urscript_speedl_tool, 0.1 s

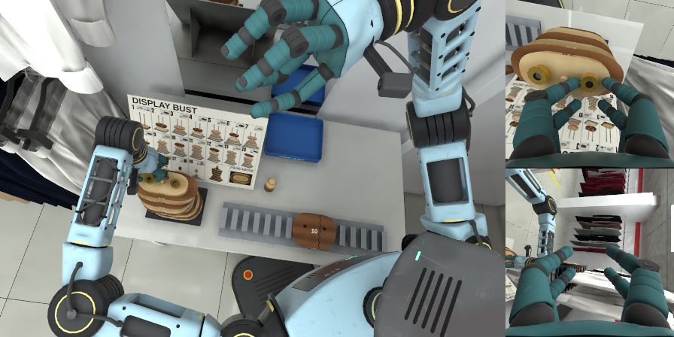R 20 239 180, -86 26 -45, -23 -97 -11, 44, tips 19 -30 131, 19 30 131, -19 30 131, -19 -30 131. L -206 735 244, 1 100 0, -100 1 0, 30, tips 19 24 131, 19 -22 130, -19 -20 130, -19 20 130. Base. Camera 1006, 9 94 34, 100 -9 0

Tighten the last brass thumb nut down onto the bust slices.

speedl(in_tool([-0.002, -0.002, -0.006, 0.00, 0.00, 0.00]), a=5) # right
rq_move(152) # right
set_thumb([0.000, 0.000, 0.000]) # right
set_index([0.000, 0.000, 0.000]) # right
set_middle([0.000, 0.000, 0.000]) # right
set_ring([0.000, 0.000, 0.000]) # right
speedl(in_tool([0.003, 0.038, -0.001, 0.01, -0.01, -2.26]), a=5) # left
rq_move(180) # left
set_thumb([0.000, 0.000, 0.000]) # left
set_index([0.000, -0.005, 0.009]) # left
set_middle([0.000, 0.000, 0.000]) # left
set_ring([0.000, 0.000, 0.000]) # left
set_base([0.000, 0.000, 0.00])
